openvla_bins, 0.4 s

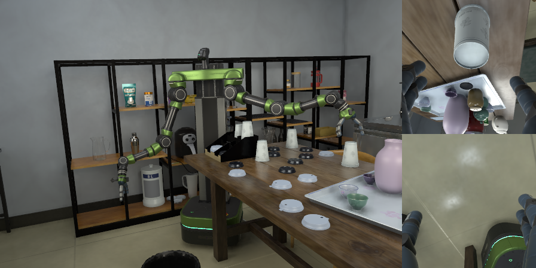R -555 440 2152, 5 98 17, -2 -17 99, 126, tips 0 -74 145, 12 73 147, -12 73 147. L 857 -3 1719, 4 97 -25, 100 -4 -1, 114, tips 0 66 146, 12 -65 147, -12 -65 146. Base. Camera 1276, -5 -98 -17

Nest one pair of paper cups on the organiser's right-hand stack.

128 128 128 128 128 128 255 128 128 128 128 128 128 128 128 128 134 169 132 128 128 128 180 128 118 128 128 139 128 128 139 128 128 128 128
